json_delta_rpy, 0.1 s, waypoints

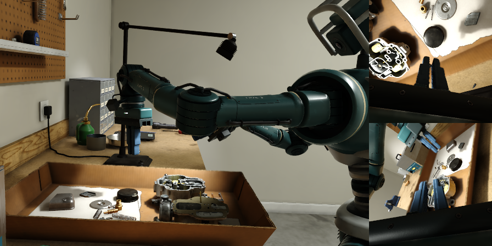R 410 241 174, 6 98 -21, 74 -18 -64, 12. L 473 445 141, -7 0 -100, 100 2 -7, 6. Camera -231 1007 368, 67 -73 -16, -73 -68 6

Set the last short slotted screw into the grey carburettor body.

{"right": {"position": {"x": 0.7, "y": 8.3, "z": -1.9}, "rotation": {"roll": 0.4, "pitch": 12.8, "yaw": -3.2}}, "left": {"position": {"x": -5.0, "y": -15.6, "z": 6.3}, "rotation": {"roll": -1.8, "pitch": -4.5, "yaw": -14.1}, "grip": 0.03}}
